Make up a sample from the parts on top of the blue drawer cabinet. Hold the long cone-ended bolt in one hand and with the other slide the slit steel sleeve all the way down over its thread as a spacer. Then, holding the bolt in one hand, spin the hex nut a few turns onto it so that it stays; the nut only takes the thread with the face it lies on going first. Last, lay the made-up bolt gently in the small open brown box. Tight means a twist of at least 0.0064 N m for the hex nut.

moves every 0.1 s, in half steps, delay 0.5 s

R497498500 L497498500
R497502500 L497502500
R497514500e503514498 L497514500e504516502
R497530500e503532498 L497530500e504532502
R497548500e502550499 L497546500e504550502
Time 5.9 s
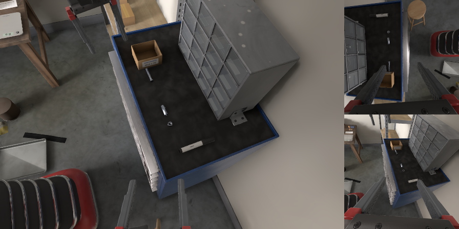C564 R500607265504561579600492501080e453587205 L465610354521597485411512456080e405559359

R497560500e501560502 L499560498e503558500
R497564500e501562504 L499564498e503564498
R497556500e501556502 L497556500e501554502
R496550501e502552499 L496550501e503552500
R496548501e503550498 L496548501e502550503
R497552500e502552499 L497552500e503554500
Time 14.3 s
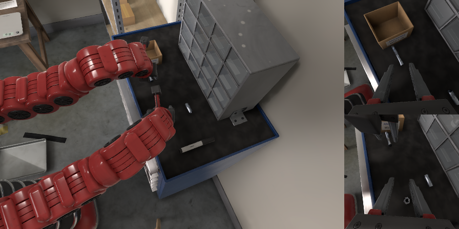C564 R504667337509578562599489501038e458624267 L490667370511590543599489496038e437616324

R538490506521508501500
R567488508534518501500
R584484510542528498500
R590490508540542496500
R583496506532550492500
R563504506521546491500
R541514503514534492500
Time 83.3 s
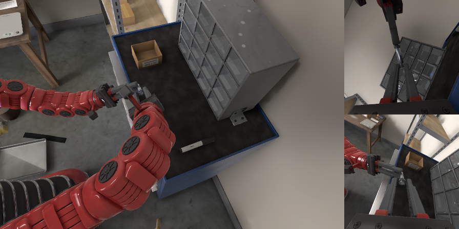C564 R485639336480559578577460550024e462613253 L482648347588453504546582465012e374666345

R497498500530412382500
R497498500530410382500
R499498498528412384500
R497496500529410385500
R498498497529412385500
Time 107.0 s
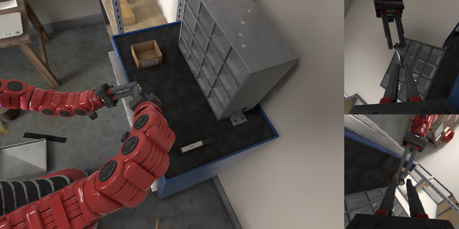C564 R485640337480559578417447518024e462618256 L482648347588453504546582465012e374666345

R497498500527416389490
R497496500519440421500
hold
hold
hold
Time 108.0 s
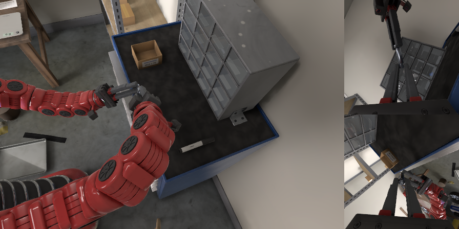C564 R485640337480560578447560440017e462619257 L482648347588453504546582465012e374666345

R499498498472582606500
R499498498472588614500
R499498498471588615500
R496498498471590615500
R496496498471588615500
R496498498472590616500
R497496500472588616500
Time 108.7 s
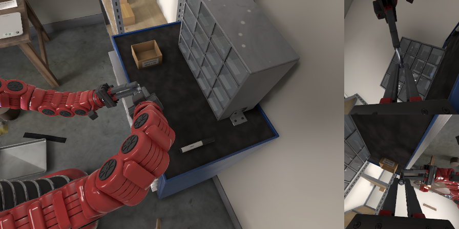C564 R485640337480560578407514466017e462619257 L482648347588453504546582465012e374666345

R499498498472588616500
R499496498471588615500
R497496500471588615500
R497496500471590615500
R497496500472590616500
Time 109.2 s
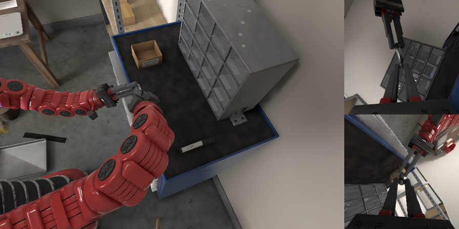C564 R485640337480560578432435533017e462618256 L482647347588453504546582465012e374666345

R499496498472590616500
R499496498472588616500
R499496498471588615500
R497496500472590614500e502472480
R497494500472590614500
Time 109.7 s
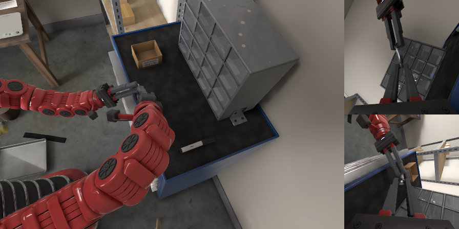C564 R485640337480560577523426564017e462616256 L482647347588452504546582465012e374666345

R498496497471590615500
R498496497471590615500
R498496497471584609510
R498498497481560576507
hold
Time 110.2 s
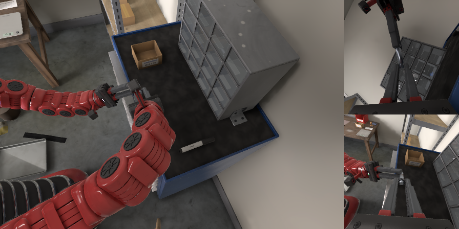C564 R485640337480560577597504522017e462610252 L482647347588452504546582465012e374666345

R500496497497510510500
R498498497501496494500
R497498500510470461500e502502503 Le504498499
R496498498519442424500
R497496500528420396500
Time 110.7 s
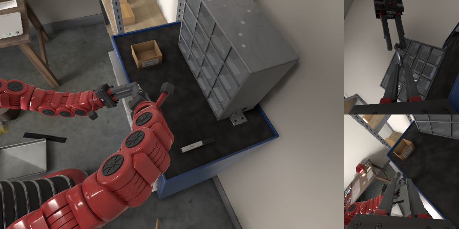C564 R485640337480559578570564469024e463601248 L482648346588453504546582465012e374666345

R497496500530414387500
R500500500531412384500
R497502500529412385500
R496500501528410384500
R496500501529410385500
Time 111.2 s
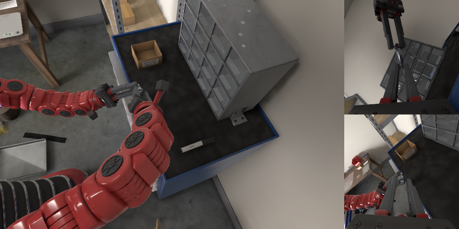C564 R485640337480560578593537495024e463604249 L482648347588453504546582465012e374665345

R497498500531410384500
R499498498531410384500
R496498498528410384500
R494500499528412384500
R496498501529412385500
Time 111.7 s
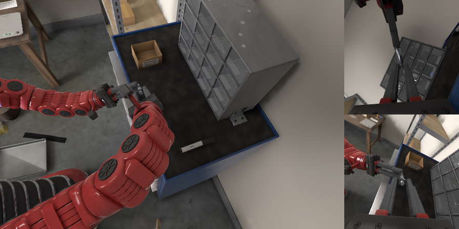C564 R485640337480560578569452554024e462614254 L482648346588453504546582465012e374665345

R498498501531412384500
R500496500531410384500
R499498498531410384500
R499498498528412384500
R496498498528412384500
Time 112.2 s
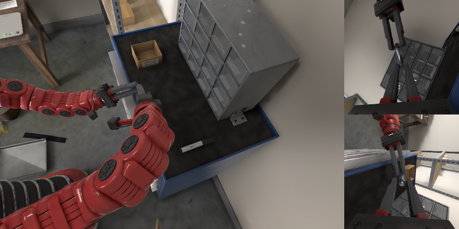C564 R485640337480560578467421552024e462618256 L482648347588453504546582465012e374665345

R497498500528412384500
R497498500529412385500
R499498498531412384500
R498498497529416391490
R496496498521440423500
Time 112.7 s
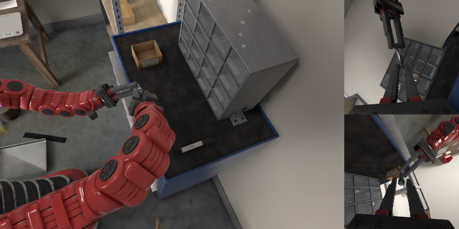C564 R485640337480560578403479491024e462619257 L482648347588453504546582465012e374665345

hold
R499496498503492488500
hold
R499498498500500500494
hold
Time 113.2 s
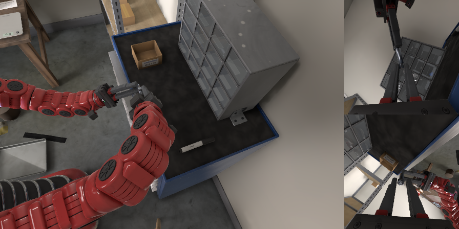C564 R485640337480560578442557441019e462619257 L482648347588453504546582465012e374665345

hold
R499496498492528535500
R499496498482556570500
R499496498474576599500
R499498498475582607500
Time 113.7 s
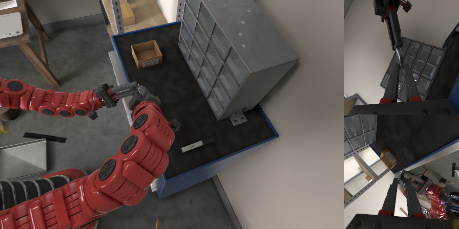C564 R485640337480560578447560440018e462619257 L482648347588453504546582465012e374665345

R499498498473582608500
R497498500473584608500
R497496500473582608500
R496498498473582608500
R498498497473582608500
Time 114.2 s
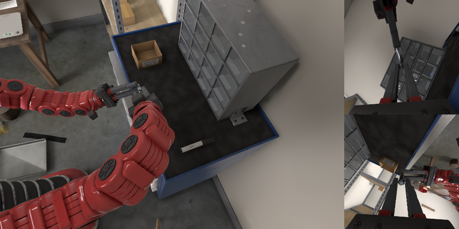C564 R485640337480560578413525458018e462619257 L482647347588453504546582465012e374665345

R499498498473582608500
R499496498473582608500
R497496500473582608500
R497496500473584608500
R497496500473584608500
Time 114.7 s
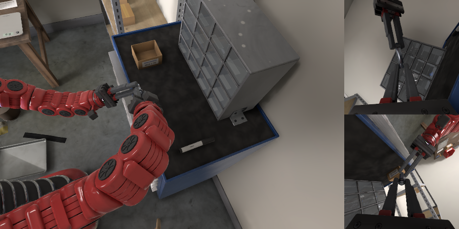C564 R485640337480560578424441526017e462618256 L482648347588453504546582465012e374665345

R499496498473584608500
R499496498473582608500
R496498498475582607500
R496496498475584607500
R497496500475584607500e505472481
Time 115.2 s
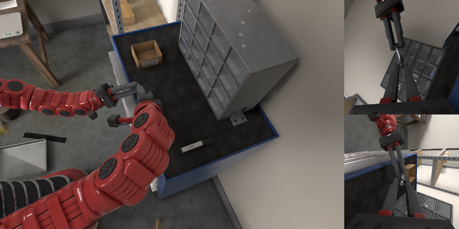C564 R485640337480560577515424563017e462616256 L482647347588452504546582465012e374665345

R497496500473584608500
R499496498473582608500
R498496497475578601510
R498496497482556570507
R498498497490530536500
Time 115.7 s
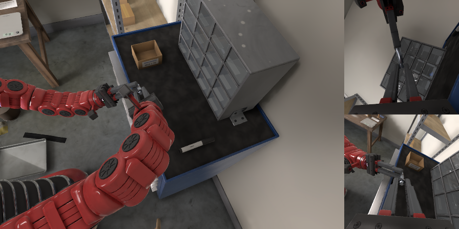C564 R485640337480560578591483537017e462613253 L482647347588452504546582465012e374665345

R498498497
R499498498500500500500
R499496498503490488500
R497496500507482477500
R497498500510476467500
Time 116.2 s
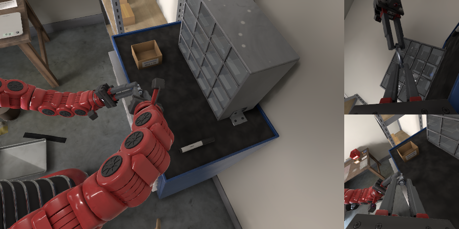C564 R485640337480560578588546488024e463603249 L482648346588453504546582465012e374666345

R494500499510472464500
R496498498510472464500
R499496498512468460500
R499498498514454440500
R497500500521436417500
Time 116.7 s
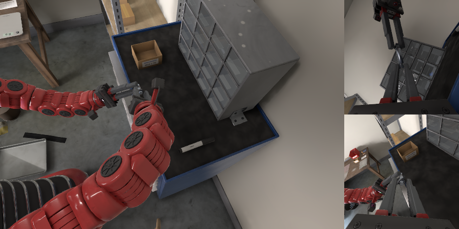C564 R485640337480560578593537496024e463605249 L482648346588453504546582465012e374665345

R497498500525424399500
R496500501528418394500
R497498500527416392500
R498498501527416392500
R497496500527416392500
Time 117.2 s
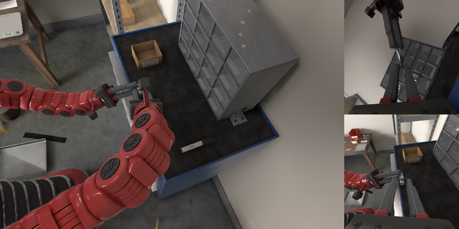C564 R485640337480560578598505522024e462610251 L482648347588453504546582465012e374665345

R496500498527418392500
R496500498528418394500
R497498500528418394500
R500496500527416392500
R499496498529416391500
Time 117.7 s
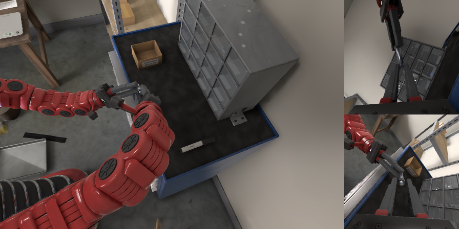C564 R485640337480560578533429563024e462616255 L482648347588453504546582465012e374665345

R497496500529418391500
R497498500527418392500
R497498500527418392500
R499498498527418392500
R498498497527418392500
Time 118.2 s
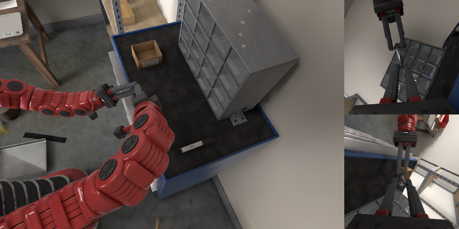C564 R485640337480560578445427541024e462618256 L482648347588453504546582465012e374665345

R498498497527418392500
R497496500527416392500
R497496500526420398500
R497496500519444427500
hold
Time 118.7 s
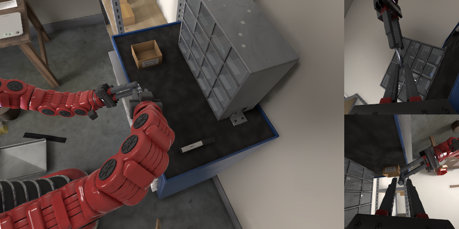C564 R485640337480560578403502474024e462619257 L482648347588453504546582465012e374665345

hold
R499498498502498499490
hold
hold
hold
